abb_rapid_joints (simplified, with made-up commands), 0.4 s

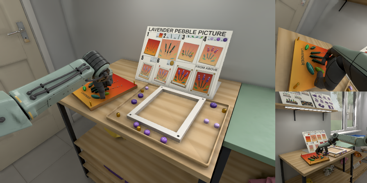R joints 12 -4 99 36 -61 -51, 557 25 36, 18 10 -98, 84 50 20, 16, tips 22 31 129, 23 80 131, 8 52 85, -13 50 74. Torso joints 716. Base. Camera 50 -395 416, 77 37 -52, 40 -91 -6
MoveAbsJ [12.5,-4.3,99.4,35.9,-60.6,-51.3], v10, fine, tool0;
g_MoveTo 16.4;
Set_thumb [22.2,30.6,128.9];
Set_index [23.5,80.3,130.6];
Set_middle [8.2,51.8,84.6];
Set_ring [-13.4,50.3,73.9];
Set_torso [716.5];
Set_base [0.0,0.0,0.0];

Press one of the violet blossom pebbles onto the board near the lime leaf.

MoveAbsJ [15.6,-1.8,103.9,29.2,-69.2,-43.7], v150, fine, tool0;
g_MoveTo 16.5;
Set_thumb [22.3,31.6,128.6];
Set_index [23.4,81.2,130.5];
Set_middle [8.2,52.8,89.5];
Set_ring [-13.4,48.3,78.9];
